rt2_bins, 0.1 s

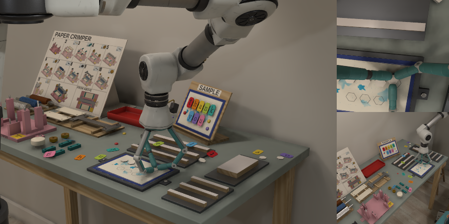R 461 -51 -12, 2 4 -100, -37 -93 -5, 11, tips 0 -8 166, 9 5 167, -16 9 166. Base. Camera -344 -830 510, 71 64 -29, 67 -74 0

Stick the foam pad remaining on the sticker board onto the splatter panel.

0 128 128 129 128 128 128 255 128 128 128 128 128 128 128 128 128 128 128 128
